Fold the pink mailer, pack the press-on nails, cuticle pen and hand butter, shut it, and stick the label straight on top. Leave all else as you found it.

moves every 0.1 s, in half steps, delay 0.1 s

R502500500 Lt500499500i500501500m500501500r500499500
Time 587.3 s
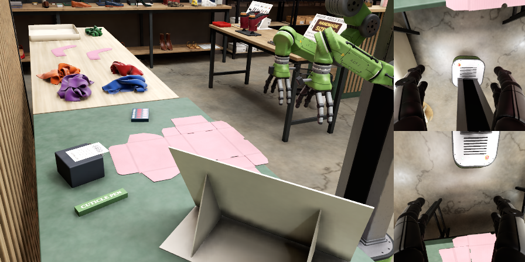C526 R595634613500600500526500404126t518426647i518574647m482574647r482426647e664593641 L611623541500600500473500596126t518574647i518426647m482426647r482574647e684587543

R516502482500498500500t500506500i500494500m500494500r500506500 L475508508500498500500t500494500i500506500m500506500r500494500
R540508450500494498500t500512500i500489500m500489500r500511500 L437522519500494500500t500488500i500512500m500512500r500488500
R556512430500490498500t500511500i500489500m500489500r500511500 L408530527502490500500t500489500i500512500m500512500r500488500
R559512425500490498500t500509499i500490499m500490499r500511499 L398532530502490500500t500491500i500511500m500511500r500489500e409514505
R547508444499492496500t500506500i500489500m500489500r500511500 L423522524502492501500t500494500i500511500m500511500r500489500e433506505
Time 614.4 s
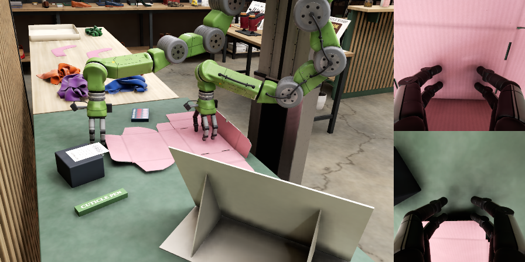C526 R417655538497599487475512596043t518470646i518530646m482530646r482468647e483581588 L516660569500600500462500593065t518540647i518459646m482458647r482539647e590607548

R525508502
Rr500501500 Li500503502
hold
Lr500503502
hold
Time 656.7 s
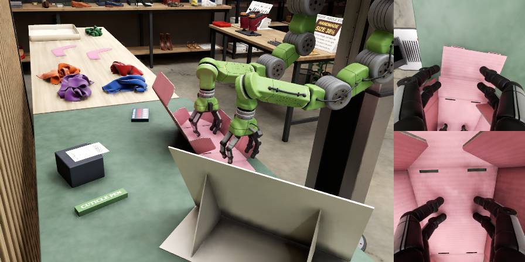C526 R517660573501600499594500533056t519463647i518535647m482535647r482465647e583602611 L545653511497600505411500454075t518546647i518455647m482455647r482546647e620600528

hold
hold
Rt500501500
Rm500498500 L496500499
Rt500502500
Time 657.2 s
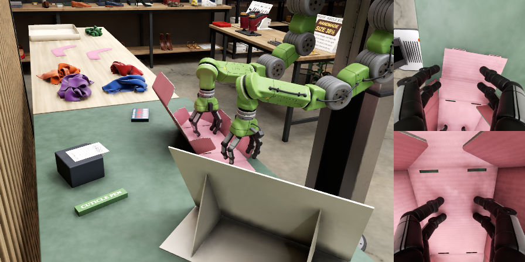C526 R517660573501600499594500533055t519464647i518535647m482535647r482465647e583602611 L545653511498600505411500454075t518546647i518455647m482455647r482546647e619600528

hold
L498502500
Rr500498501
Rt499501500
L509506502500500498500
L528514506501498494500
L543520509500496492500
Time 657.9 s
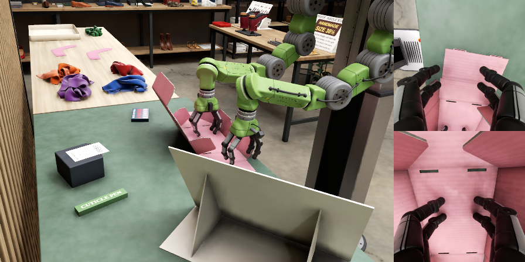C526 R517660573501600499594500533054t518465647i518535647m482535647r482465647e584602611 L548654512500600505412502453075t518546647i518455647m482455647r482546647e621600529

L549522507500496492500
Ri500500502 L535518517501496494500
Rr500497501 L506508534
Rt501500500m500498500 L486504546
L481502550500500498500
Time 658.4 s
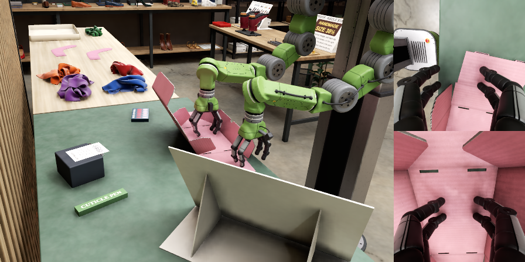C526 R517660573500600499594500533054t518466647i518535647m482535647r482465647e584602611 L554657517503600505413505451075t518546647i518455647m482455647r482546647e626603531

Rt501499499r500497500 L471494533
L456486506
Rt500499500 L444480490501502504500
Rm500498500 L439478495502506508500
R507528503498500500500r500498501 L443486509502510510500
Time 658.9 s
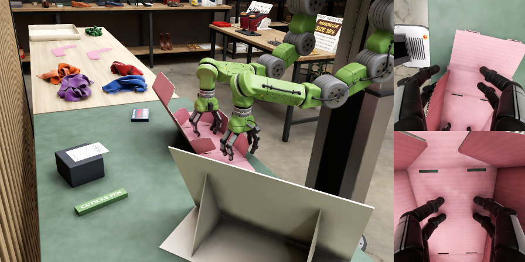C526 R517660573501600499594499533054t519465646i518535646m482535647r482465646e583602610 L542654522502600505412504453075t518546647i518455647m482453647r482546647e616599532

L446494525501514512500
L451504536501516512500m500502500
Rm500498500 L457514543501518512500
Rt499501500i500501502 L464520547500514508500m500502500
L474518549501506506500
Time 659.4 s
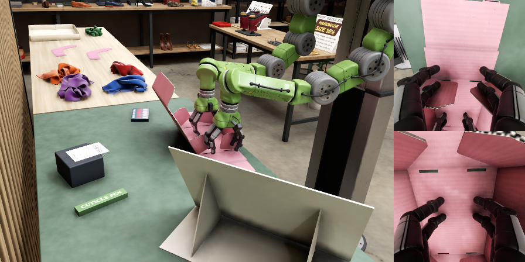C526 R517660573501600499594500533054t519465646i518535646m482535646r482464646e584602611 L530655531494600506406496466075t518546647i518455647m482454647r482546647e610597535

L481512543501502504500
L487506532
L493504522
L493502514
Ri500501502 L496502509r500500499
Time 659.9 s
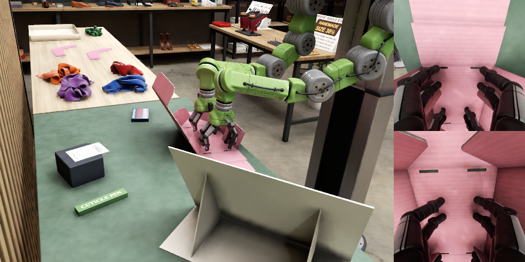C526 R517660573501600499594500533054t518465646i518535646m482535646r482465646e584602611 L527657539492599507406495467075t518546647i518455647m482456647r482545647e608597538

Lm500499500
Rt501500500r500498501
Rm500499500r500498502
Rt501500501 Lm500498500r500501500
L505498478t500495500i500504500m500505500r500494501
L518490443
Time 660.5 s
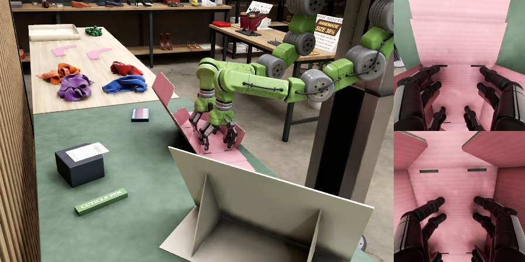C526 R517660573500600499594500533054t519465647i518535646m482535646r482465647e584602611 L527657539492599507406495467075t518546647i518455647m482455647r482544646e609597537

Rt499500499 L528484416t500495500i500504500m500505500
Rm500499500 L532482408t500495500i500505500m500503500r500497500
Rr500497501 L530482409501500498500i500505499m500506499r500495499
Ri500501503 L530482407503500495500t500490498i500516497m500516497r500484497
L530482407501500494500t500498500i500503500m500503500r500497500
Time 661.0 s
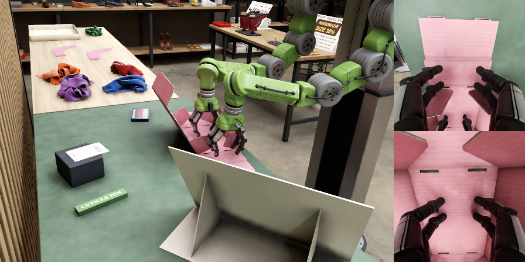C526 R517660573500600499594501533054t518465646i518536646m482535646r482465647e584602611 L534652517492599508406495467059t518538647i518462646m482464646r482536646e614598528

Rr500497501 L530486409498500492500t500502500i500497501m500496501r500504501
Rm500501500 L529486411490500490500i500493501
Ri500501502m500501500 L528484416478500487500r500505500
Rr500496500 L520486436477500489500m500498500
L507494470
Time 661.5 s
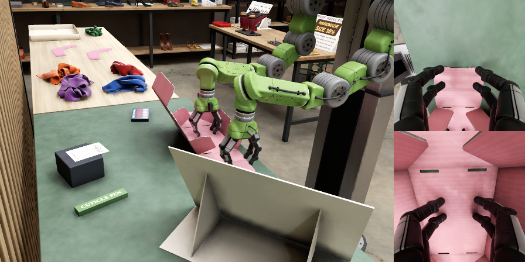C526 R517660573500600499594500533054t518465646i518536647m482535646r482465647e584602611 L542648494499600501406500467059t518538646i518463647m482463647r482537647e614594522

L501500494
L498500500498500499500
hold
hold
Ri500501503
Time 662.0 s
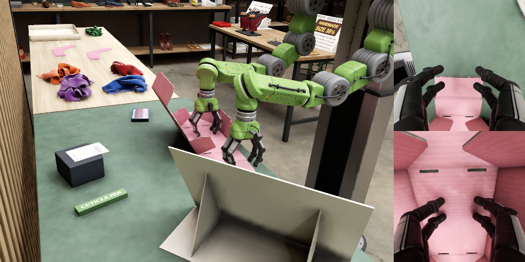C526 R517660573501600499594500533054t518465646i518535646m482535646r482465646e584602610 L544647490502600495406500467059t518538646i518462646m482463647r482537646e613594521

L498508500
Rr500496502 L498538499501504496500
Rm500501501 L497566497502510491500
L495564497502510491500
L494544501503508493500
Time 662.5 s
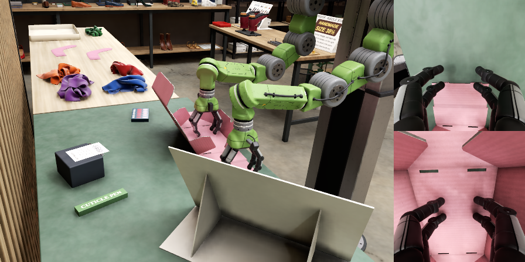C526 R517660573500600499594500533054t518465646i518535647m482535647r482465647e584602611 L543658490507600496404506472059t518538646i518462646m482462647r482537646e610594520

Rr500496501 L493522512501506498500
Ri500501502 L492506518499506504500
Rm500500499 L498504519499506515500r500502501
L500500516500506525500
L500494516498508529500r500502501
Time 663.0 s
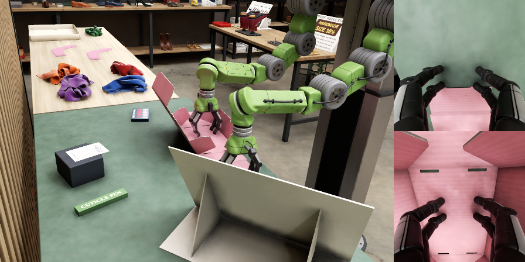C526 R517660573500600500594500533055t518465646i518536647m482535646r482465647e584602611 L543660490498600495403497475059t518538646i518462646m482462646r482536646e615598522

R509530502 L500492516498506529500
Rm500500501 L500496518502498518500r500503501
Rr500495501 L498500519504488507500
Ri500501502 L496502517504484501500r500503500
L495502515506482501500
